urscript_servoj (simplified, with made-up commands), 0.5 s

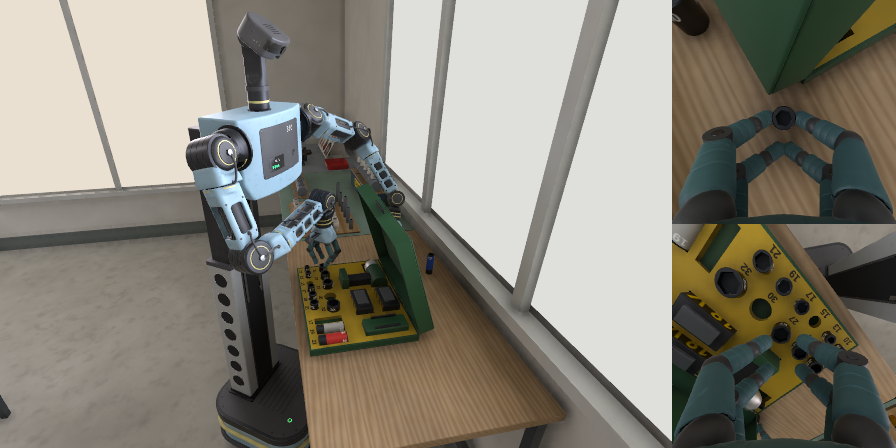R joints 16 7 -74 109 18 -107 -93, 223 51 141, 0 0 -100, -99 14 0, 24, tips 18 -20 131, 19 21 131, -19 20 131, -19 -20 131. L joints 45 67 -97 75 126 -39 -17, 358 372 30, 3 -44 -90, -100 -8 0, 18, tips 19 17 130, 19 -18 131, -19 -6 126, -19 6 126. Torso joints 856. Base. Camera 708 -894 812, -38 81 -45, 91 42 -1
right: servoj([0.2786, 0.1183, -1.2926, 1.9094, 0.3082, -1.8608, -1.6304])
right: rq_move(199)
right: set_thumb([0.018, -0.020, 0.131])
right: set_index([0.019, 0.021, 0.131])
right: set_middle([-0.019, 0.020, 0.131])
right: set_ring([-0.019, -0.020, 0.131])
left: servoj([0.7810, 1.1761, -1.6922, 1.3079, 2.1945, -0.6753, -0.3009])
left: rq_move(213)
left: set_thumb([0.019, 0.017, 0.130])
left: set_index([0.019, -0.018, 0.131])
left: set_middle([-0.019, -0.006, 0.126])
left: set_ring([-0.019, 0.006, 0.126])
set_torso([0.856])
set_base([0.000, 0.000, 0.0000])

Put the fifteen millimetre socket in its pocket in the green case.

right: servoj([0.2783, 0.1192, -1.2928, 1.9105, 0.3080, -1.8609, -1.6302])
right: rq_move(200)
left: servoj([0.8418, 1.3393, -1.6953, 1.5106, 2.0694, -0.7432, -0.2792])
left: rq_move(247)
left: set_thumb([0.019, 0.006, 0.126])
left: set_index([0.019, 0.000, 0.124])
left: set_middle([-0.019, -0.001, 0.124])
left: set_ring([-0.019, 0.001, 0.124])
set_base([0.000, 0.000, -0.0003])
